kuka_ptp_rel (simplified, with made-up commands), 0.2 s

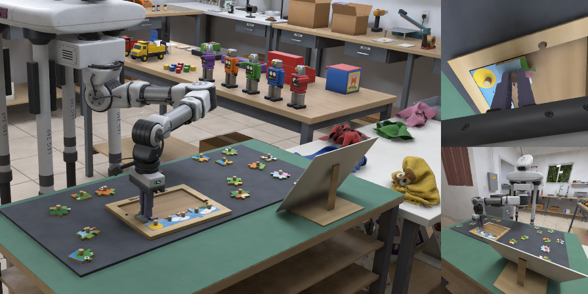R joints -21 97 92 99 83 87 27, 694 -250 44, 0 0 -100, -96 26 0, 10. Torso joints 619. Base. Camera 1732 -1289 750, -57 75 -33, 78 62 5

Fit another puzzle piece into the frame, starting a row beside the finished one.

PTP_REL {A1 0.03, A2 -0.17, A3 0.20, A4 -0.04, A5 0.20, A6 -0.16, A7 0.02}
GRIP(0.0)
